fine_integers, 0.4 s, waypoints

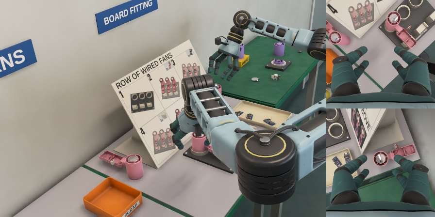R 594 -286 114, 23 47 -85, 90 -43 1, 57, tips 19 -36 131, 19 36 131, -19 36 131, -19 -36 131. L 466 204 153, 27 -33 -90, -78 -62 0, 57, tips 19 37 131, 19 -36 131, -19 -37 131, -19 37 131. Base. Camera 63 960 752, 47 -72 -50, -86 -51 -8
59431,-28561,11425,-23522,-14814,-6626,5671,1857,-3645,13114,1857,3646,13120,-1857,3647,13120,-1857,-3647,13119,46625,20413,15338,26045,-12594,5901,5659,1909,3655,13087,1857,-3624,13088,-1857,-3651,13083,-1857,3660,13088,0,0,0

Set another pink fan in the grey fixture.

59527,-28512,11309,-23534,-14818,-6632,5711,1857,-3694,13123,1857,3664,13141,-1857,3664,13141,-1857,-3665,13140,45128,25444,16438,25250,-9108,10422,5729,1905,3696,13087,1857,-3680,13103,-1857,-3704,13079,-1857,3627,13086,-7,-3,-1
